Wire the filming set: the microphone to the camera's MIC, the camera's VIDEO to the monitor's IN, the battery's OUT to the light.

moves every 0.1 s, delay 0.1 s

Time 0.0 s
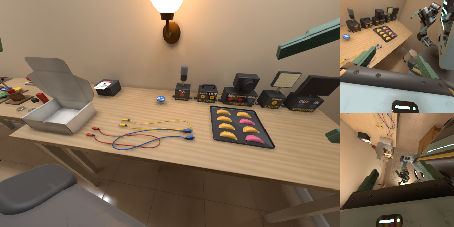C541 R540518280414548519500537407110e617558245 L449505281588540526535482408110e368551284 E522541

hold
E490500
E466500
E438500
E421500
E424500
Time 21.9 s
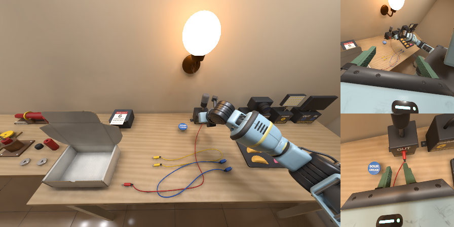C541 R544617362490580559599500517032e607587280 L433509270572540557567482428110e357555236 E500541

R456500466500480500500
R456501466500481500500
R456500467500481500500
R456500466500481500500
R457501466500481500500
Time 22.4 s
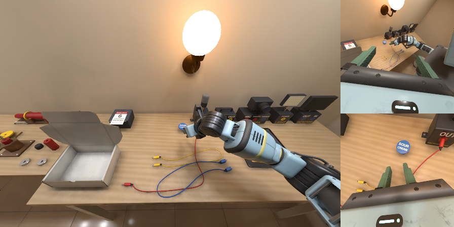C541 R520617343470580552586500551032e603590281 L433509270572540557567482428110e357555236 E500541

R456501465499481500500e486502507
R457500466499481500500e484501508
R457500466500481500500e482502508
R457500465500481500500
R458500465500481500500
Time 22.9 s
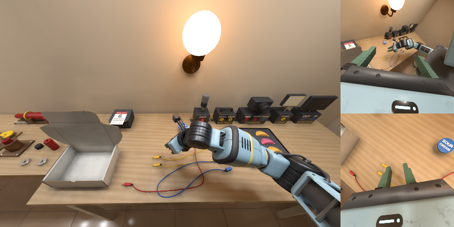C541 R496617324454581537563500578032e594592285 L433509270572540557567482428110e357555236 E500541

R458500465500481500500
R458501465500481500500
R458503465499481500500
R460508466499481500500
R462512467500481500500
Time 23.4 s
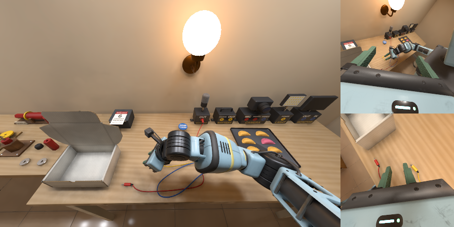C541 R474619305444581518531500595032e579594288 L433509270572540557567482428110e357555236 E500541

R465517469500482500500
R468520472500483500500
R476518478500487500500
R484513486500492500500
R492507493500496501500
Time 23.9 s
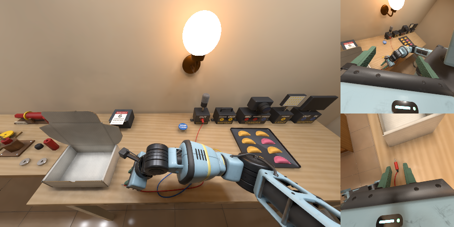C541 R459628292441581503505500600032e567597287 L433509270572540557567482428110e357555236 E500541

hold
hold
hold
hold
R498510501500499500500
R497520500
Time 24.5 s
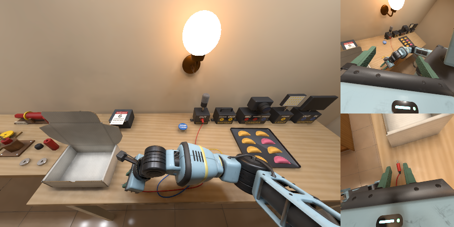C541 R458629291441580502503500600032e566598287 L433509270572540557567482428110e357555236 E500541

R497522500
R497519500
R498516500e498502498
R499513500
R500507500
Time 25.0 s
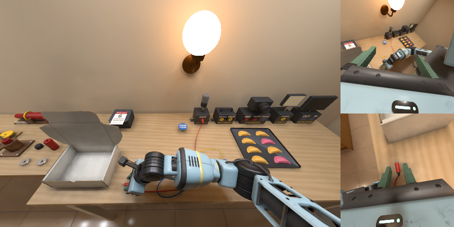C541 R456639291441581502502500600032e566601285 L433509270572540557567482428110e357555236 E500541

hold
hold
hold
hold
R500500500500500500468
hold
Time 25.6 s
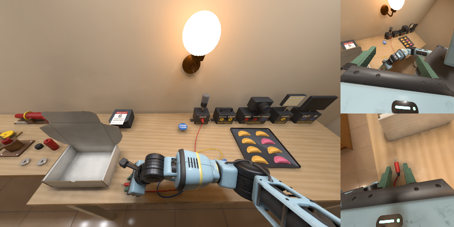C541 R456640291441581502502500600023e566601284 L433509270572540557567482428110e357555236 E500541

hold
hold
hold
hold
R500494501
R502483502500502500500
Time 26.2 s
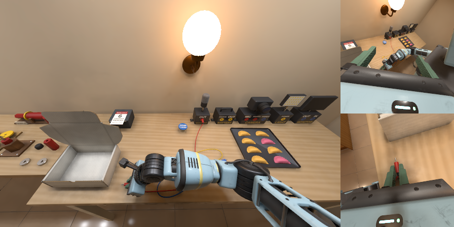C541 R456640291441581502502500600011e566601285 L433509270572540557567482428110e357555236 E500541

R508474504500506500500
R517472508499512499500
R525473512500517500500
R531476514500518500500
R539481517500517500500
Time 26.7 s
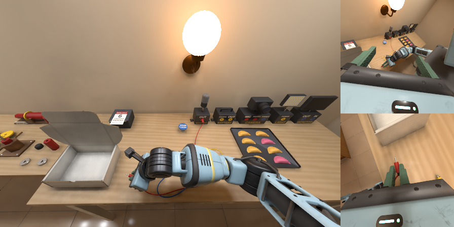C541 R467625296443581515526500597012e573599286 L433509270572540557567482428110e357555236 E500541

R545488520500515500500
R549494520500513500500
R551498520500511500500
R551500520500509500500e545491488
R550501520500509500500e543489487
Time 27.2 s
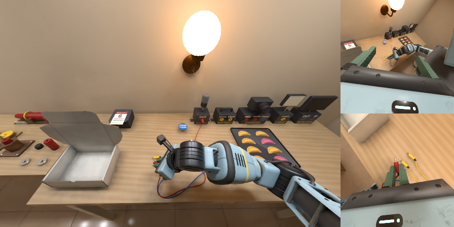C541 R493622307448580528548500588011e596596281 L433509270572540557567482428110e357555236 E500541

R550500520500510499500e541489484
R550500519500509499500e539488481
R549500520500509500500e537487480
R551501520500510500500e536486478
R551501519500510500500e533485478
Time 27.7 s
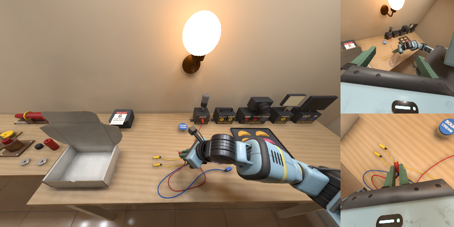C541 R521622318454581537563500578011e617589270 L433509270572540557567482428110e357555236 E500541

R551500520500509500500e531483478
R550500520500509500500e527483478
R550499520500510500500e524482479
R550500519500510500500
R551501519500509499500
